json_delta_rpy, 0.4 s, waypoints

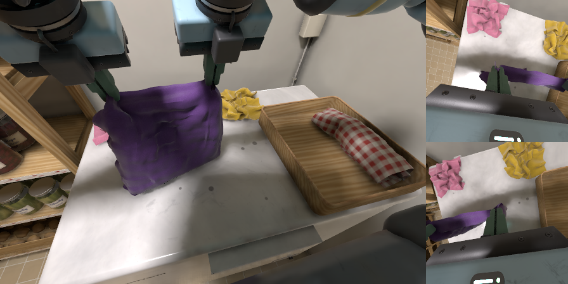R 495 -96 239, 40 1 -92, -1 -100 -1, 2. L 493 76 237, 40 0 -91, 0 -100 0, 2. Base. Camera 212 -21 390, 65 -18 -74, -26 -96 0

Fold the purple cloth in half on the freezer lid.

{"right": {"position": {"x": -28.6, "y": 0.2, "z": -31.5}, "rotation": {"roll": 0.2, "pitch": 5.3, "yaw": 0.0}, "grip": 0.01}, "left": {"position": {"x": -28.3, "y": 0.4, "z": -31.7}, "rotation": {"roll": -0.2, "pitch": 5.2, "yaw": 0.0}}, "base": {"forward": 0.1, "left": -0.1, "turn_left": 0.0}}
